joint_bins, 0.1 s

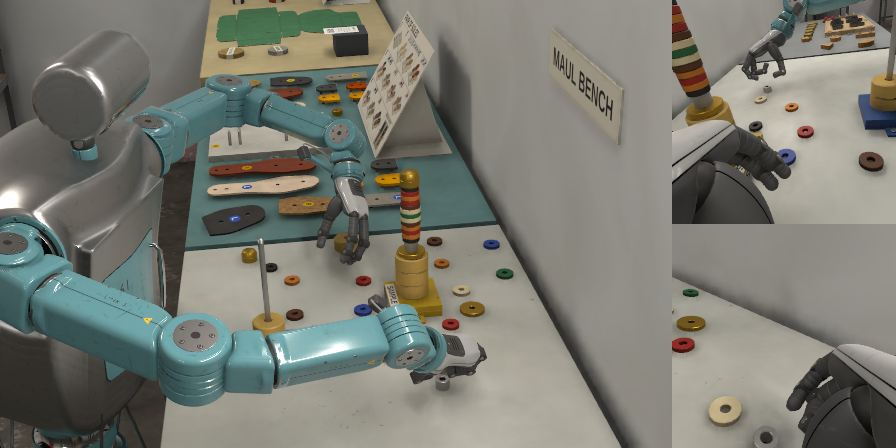R joints 88 16 -79 52 103 -46 3, 675 -15 29, -23 44 -87, 87 49 2, 24, tips 16 20 106, 17 73 107, 6 43 74. L joints 89 85 -86 107 129 -57 -26, 426 306 69, -33 -38 -86, -75 66 0, 67, tips 15 -6 124, 22 -88 125, 4 -88 125. Torso joints 193. Base. Camera 844 -1277 902, -23 87 -43, 97 23 -5

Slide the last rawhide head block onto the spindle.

128 128 128 128 128 128 128 63 128 128 128 128 128 128 128 128 128 126 130 130 112 135 116 114 179 128 128 128 128 128 128 128 128 128 128 128 128 128
